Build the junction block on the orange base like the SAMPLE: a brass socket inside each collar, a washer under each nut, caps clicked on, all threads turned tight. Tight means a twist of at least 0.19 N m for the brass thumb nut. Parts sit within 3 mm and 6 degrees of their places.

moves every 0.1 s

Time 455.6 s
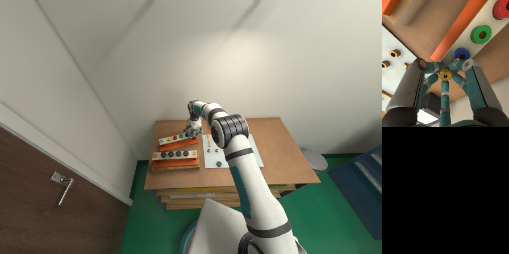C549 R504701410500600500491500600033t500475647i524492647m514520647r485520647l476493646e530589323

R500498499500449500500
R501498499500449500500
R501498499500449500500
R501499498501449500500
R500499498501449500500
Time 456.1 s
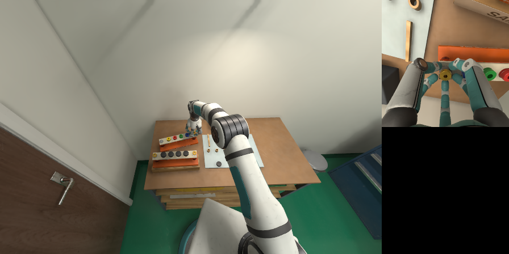C549 R504700410500600501413500549033t500475647i524492647m514520647r485520647l476493646e530589323

R500498499500449500500
R501499499500448500500
R501499498500448500500
R501498498500449500500
R500498499500449500500
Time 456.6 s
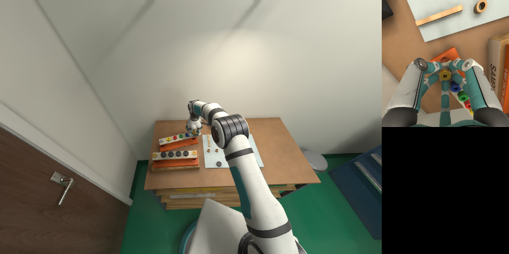C549 R504700410500600500410500456033t500475647i524492647m514520647r485520647l476493646e530589323

R500499499501449500500
R501499498501449500500
R501498498500449500500
R501499499500449500500
R500499499500449500500
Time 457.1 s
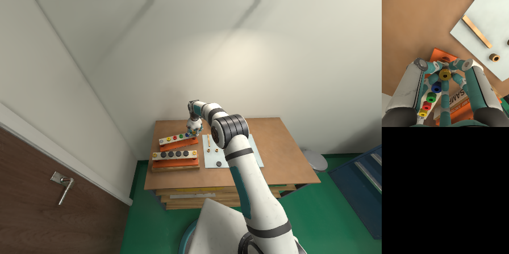C549 R504701410500600500486500401033t500475647i524492647m514520647r485520647l476493646e530589323

R500498499500462500500
R501498498501483500500
R501499498
R501499499500500500500
hold
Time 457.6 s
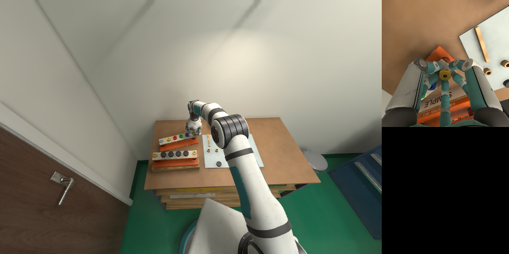C549 R504701410500600500511500401033t500475647i524492647m514520647r485520647l476493646e530589323

Rt500501500i499500500m500499500r501499500
R500498498t500504500i496501500m497496500r503496500l503501500
R500498498500502500500t500505500i494502500r504495500l504501500
R500498499500504500500t500505500m496495500
R500499499500507500500t500505500i494502499m497496499r503496499l504501500
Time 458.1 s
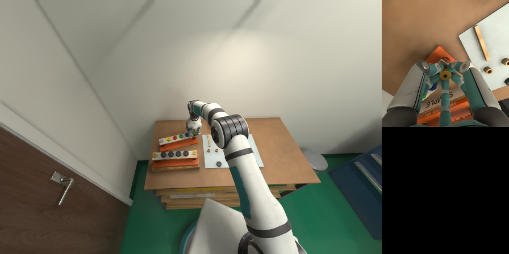C549 R504700410500600500507500400024t500480647i519494647m512516647r488516647l480493646e530590323

R501499498500513500500t500500499r501499499l504501500
R501499498500520500500i499500499m499499499l504501500
R500499499500531500500t500506498i494503497m495495497r504494497l504501498
R500499499501542500500t500511495i488505493m492490493r508488493l511503493
R500499498501548500500t500512495i485506492m490487492r509487492l513504492
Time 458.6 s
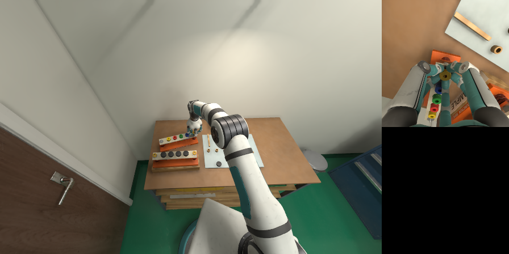C549 R504701410500600500452500412020t500482646i517494646m511514647r489515647l482495646e530590323

R500498498500550500500t500512494i484506491m489486490r510486491l514504492
R500498499500551500500t500513493i482507489m487485489r511484489l516504491
R501498499500551500500
R501498499500551500500t500513493
R501498499500551500500i483507490r512484489
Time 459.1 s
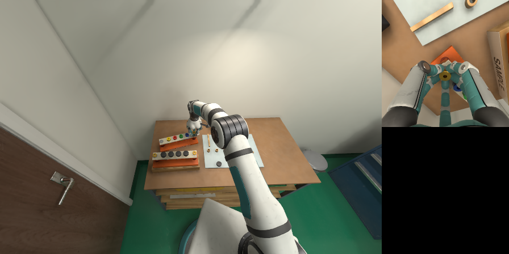C549 R504701410500600500401500489020t500482646i516494646m511514646r489515646l482495646e530590323

R501498499501551500500
R501498499501551500500
R501498499500550500500
R501498499500550501500
R501498499500551501500
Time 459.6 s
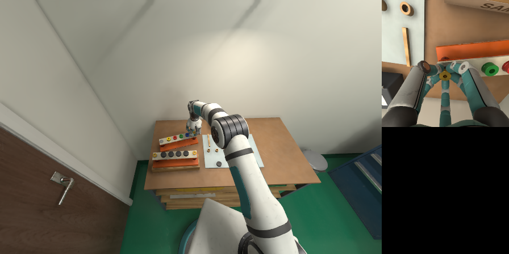C549 R504701410500600500434500575020t500482646i516494646m511514646r490515646l482495646e530589323

R501498499500551500500
R501498498500551500500
R501498498500551500500m486486489l516503491
R501498498500551500500
R501498498500550500500
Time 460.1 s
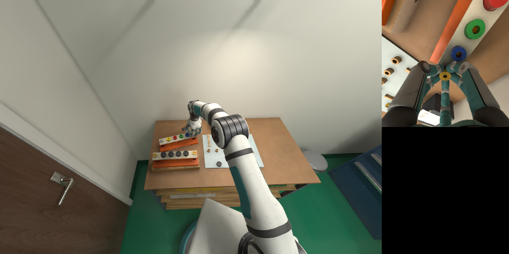C549 R504701410500600500525500597020t500482646i516494646m511514646r490515646l482495646e530589323

R501498498500550500500
R501498498500551500500
R501498498500551500500
R501498498500551500500
R501498498500551500500
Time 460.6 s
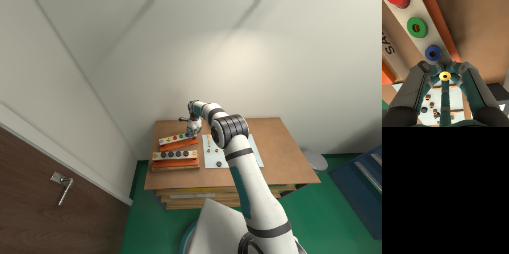C549 R504701410500600500594500535020t500482646i516494646m511514646r490515646l482495646e530590323

R501498498500550500500
R501498498500550500500t500514493m486487490l515502492
R500498498500551500500
R500498498500551500500
R500498498500551500500
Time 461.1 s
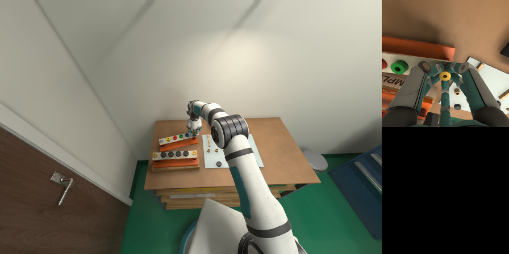C549 R504701410500600500583500444020t500482647i516494646m511514647r489515647l482494646e530590323

R500498498500551500500
R500498498500544500500
R500498498500525500500
hold
hold
